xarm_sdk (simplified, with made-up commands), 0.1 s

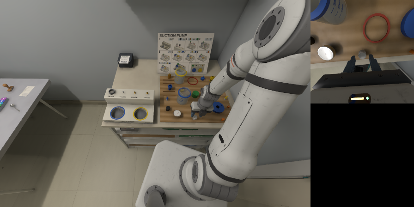R 393 46 56, -1 0 -100, 32 -95 0, 42. Base. Head 20 57. Camera -11 174 717, 51 19 -84, 35 -94 0
arm.set_servo_cartesian([393.1, 46.4, 56.2, -179.8, 0.3, 18.4])
arm.set_gripper_position(321)
base.move(0.0, 0.0, 0.0)
head.move(20.2, 57.4)

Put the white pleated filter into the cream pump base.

arm.set_servo_cartesian([393.5, 45.4, 43.0, -179.8, 0.3, 18.4])
